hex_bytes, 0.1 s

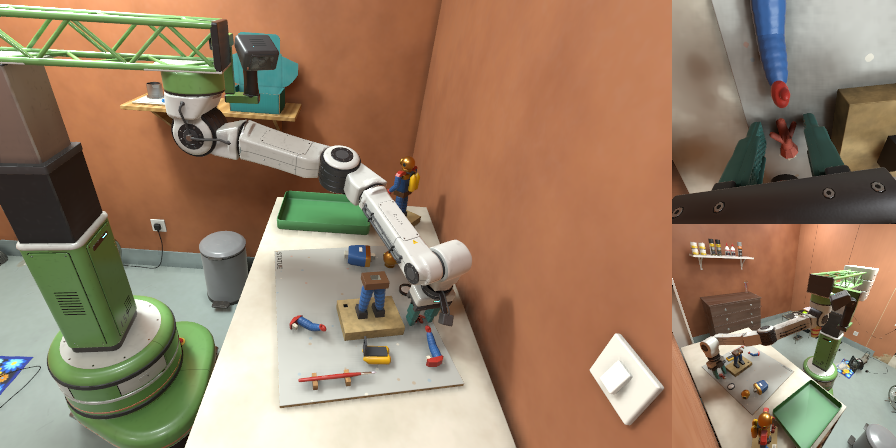R 257 671 643, -5 98 19, -96 0 -26, 42. Base. Camera 699, 3 53 85, 100 -6 0

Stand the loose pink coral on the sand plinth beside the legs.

7FF8007FB800800800FBB800800800
